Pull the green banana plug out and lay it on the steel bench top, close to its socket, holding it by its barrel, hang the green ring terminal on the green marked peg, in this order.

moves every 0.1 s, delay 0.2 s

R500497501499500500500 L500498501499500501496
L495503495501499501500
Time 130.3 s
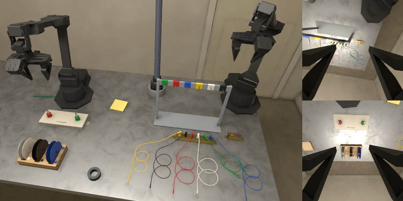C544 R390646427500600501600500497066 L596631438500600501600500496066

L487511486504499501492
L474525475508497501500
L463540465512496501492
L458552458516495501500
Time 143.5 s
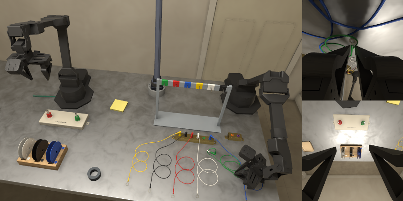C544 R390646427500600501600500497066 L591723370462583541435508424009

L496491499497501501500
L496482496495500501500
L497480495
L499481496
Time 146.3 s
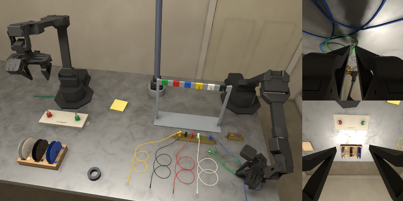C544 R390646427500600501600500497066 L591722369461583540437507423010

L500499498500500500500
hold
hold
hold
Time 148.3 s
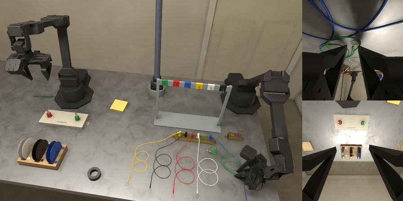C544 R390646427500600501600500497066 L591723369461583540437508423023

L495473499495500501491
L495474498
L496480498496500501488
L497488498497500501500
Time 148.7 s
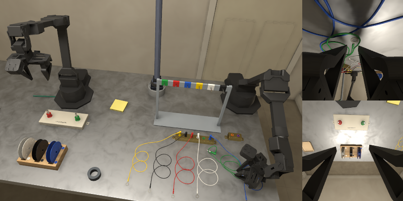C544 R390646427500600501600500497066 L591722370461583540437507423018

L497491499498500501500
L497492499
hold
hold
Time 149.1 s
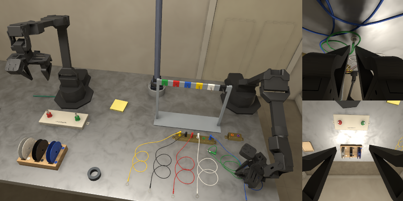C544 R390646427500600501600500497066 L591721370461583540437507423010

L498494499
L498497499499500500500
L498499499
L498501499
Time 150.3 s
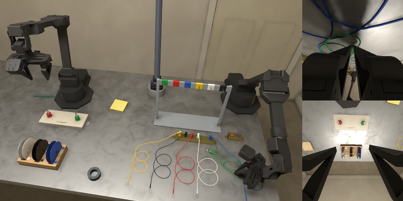C544 R390646427500600501600500497066 L590723370461583540437508423004

L499452494
L499439493
L499435493
L499441493493500501500
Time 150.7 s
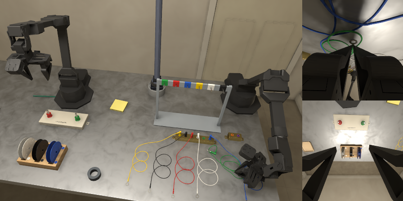C544 R390646427500600501600500497066 L591720370462583541437510423003

L499453493
hold
hold
hold
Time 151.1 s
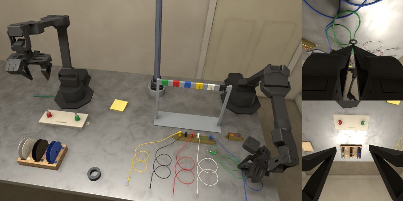C544 R390646427500600501600500497066 L591710370462583541437509423003

hold
hold
hold
hold
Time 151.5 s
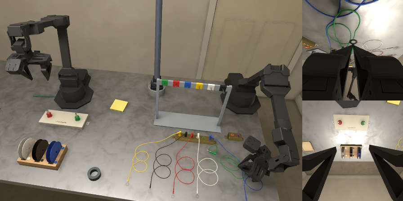C544 R390646427500600501600500497066 L591709370462583541437509423003

hold
hold
hold
hold
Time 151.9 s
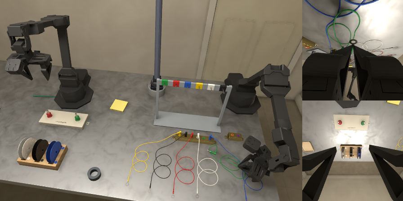C544 R390646427500600501600500497066 L591709370462583541437509423003

hold
hold
hold
L499476495
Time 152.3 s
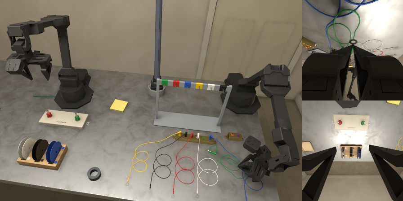C544 R390646427500600501600500497066 L591709370462583541437509423003

hold
hold
hold
hold
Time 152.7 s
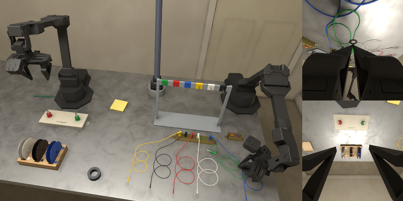C544 R390646427500600501600500497066 L591709370462583541437509423003

hold
hold
hold
hold
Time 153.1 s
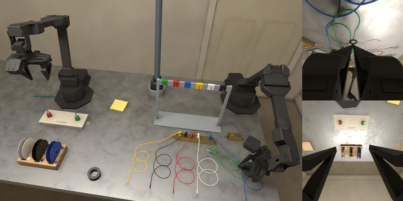C544 R390646427500600501600500497066 L591709370462583541437509423003

hold
hold
hold
hold
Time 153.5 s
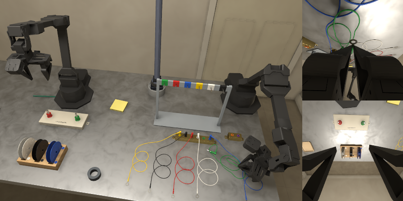C544 R390646427500600501600500497066 L591709370462583541437509423003

hold
hold
hold
hold
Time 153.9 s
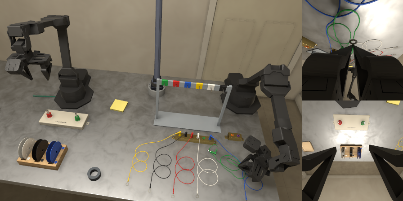C544 R390646427500600501600500497066 L591709370462583540437509423003

hold
hold
hold
hold
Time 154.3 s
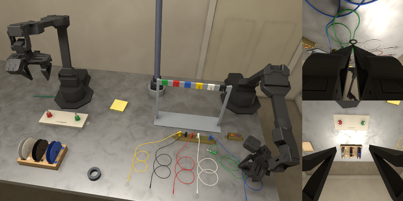C544 R390646427500600501600500497066 L591709370462583540437509423003

R513502492501502495500 L488470497490502501500
R528507482504504490493 L476462499485505500500
R548517472509507482500 L459446502478510501500
R562523465514509478491 L446434506473513501500
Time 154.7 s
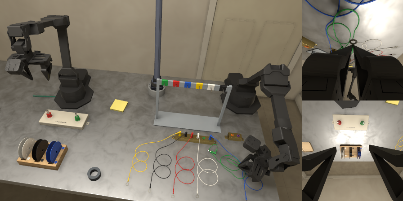C544 R391646427502600501600498496066 L590708369462584539437507423003

R572526463519512475500 L439425511469515503500
R578527463524513474494 L436420517468516504500
R583526466529515474500 L437418523467516505500
R587524470534516474495 L439418527468516506500
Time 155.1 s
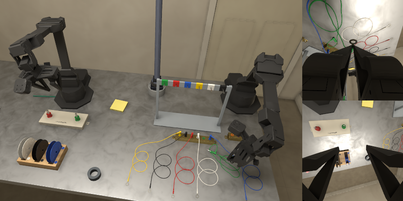C544 R409654417525596516596478482050 L575695371466591524427491432003

R590520475538517476500 L443419529469516508500
R590516480542516478496 L446421530470516509500
R589512482545515480500 L447424534470516510500
R587509483548514482495 L445426538469516511500
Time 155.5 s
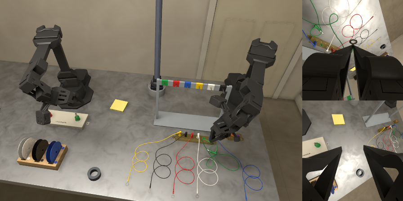C544 R435662408553575541582467454040 L556676378464593502418470451003

R585506484551512485500 L443428542467517512500
R582503486553510487495 L441432544466518513500
R578500489554508488500 L435443542464519513500
R574498490554505489495 L431459538465520513500
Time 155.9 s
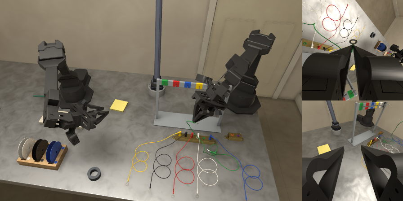C544 R461666403571536560568487428030 L539660387455588482415452477003

R568496490555502490500 L433482531469518510500
R564496488555500491495 L442499524476515506500
R557496487557496491500 L461504516484510504500
R551497486557494491496 L477506508
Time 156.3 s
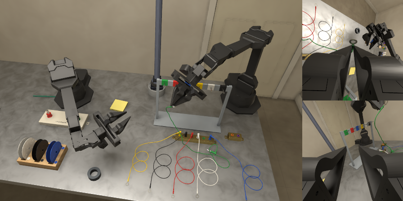C544 R483667400576491564564527428020 L518652397442574466420442511003

R544497487553491491500 L490504503
R537495489546491491500
R529480496531492491500
R522465503517495492500
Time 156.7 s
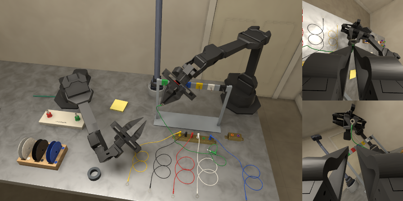C544 R498668396571450550570559459016 L511654400438569463422442522003

R516461506
R511467506501499495500
hold
hold
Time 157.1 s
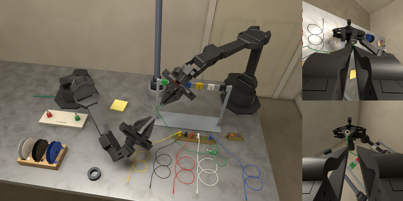C544 R506665396566436541575563478016 L511654400438569463422442522003

hold
R499477503
R499477503497500497500
hold
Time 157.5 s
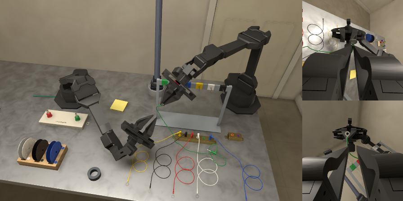C544 R507664396565435540575562478016 L511654400438569463422442522003

hold
hold
R499475506498501497500
R500472510498501498500
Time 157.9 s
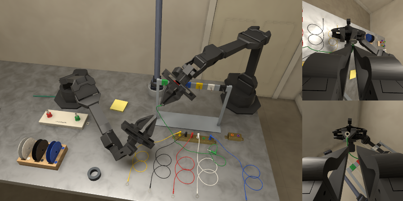C544 R507664396565435540575562478016 L511654400438569463422442522003

R502466514499501498500
R503455517
R504451517497500497500
R504452516
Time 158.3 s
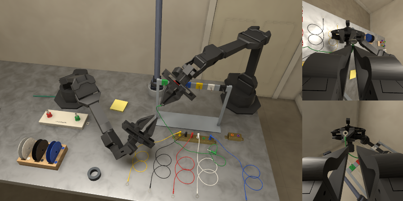C544 R508664398566436538574564479016 L511654400438569463422442522003

R504454513496500496500
R504456511
R502459510
R500462509495500495500
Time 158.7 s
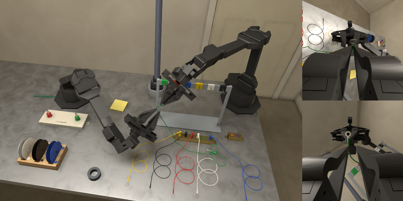C544 R510659400567436538574564479016 L511654400438569463422442522003

hold
hold
hold
hold
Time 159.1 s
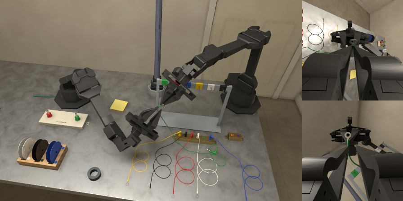C544 R512657401567436538574565480016 L511655400438569463422442522003

R496466507496500496500
R495466507
R495464509
R495461510
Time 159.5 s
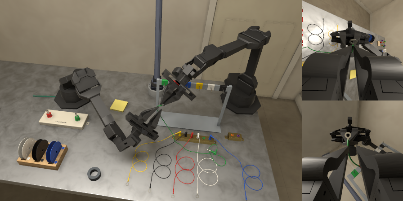C544 R512657401567436538574565480016 L511655400438569463422442522003

R497459511
R498457512
R498456512
R498455513494499494500
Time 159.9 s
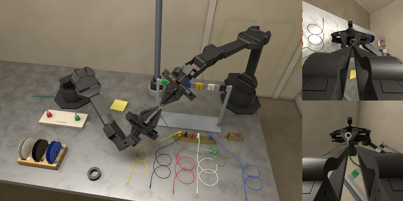C544 R512657401568436537573565480015 L511654400438569462422442522003

hold
hold
hold
R497460511495499494514
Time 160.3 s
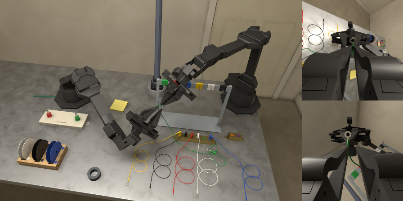C544 R512657401568436537573566480015 L511654399438569462422442522003

R498463510495499495500
R496464510
R493463509495499494500
R493463509
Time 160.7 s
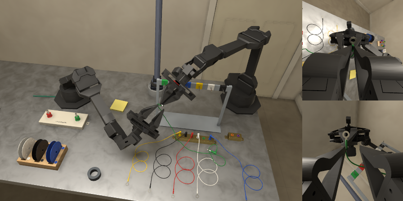C544 R513657402568437537572566480029 L511654400438569463422442523003

hold
R493463509
hold
hold
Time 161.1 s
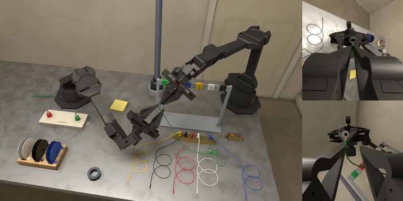C544 R513657402568437537572566480029 L510654400438569463422442523003

hold
hold
hold
hold
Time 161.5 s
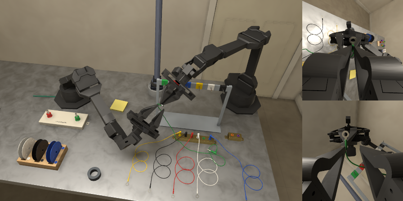C544 R513657402568437537572566481029 L510654400438569463422442523003

hold
hold
hold
hold
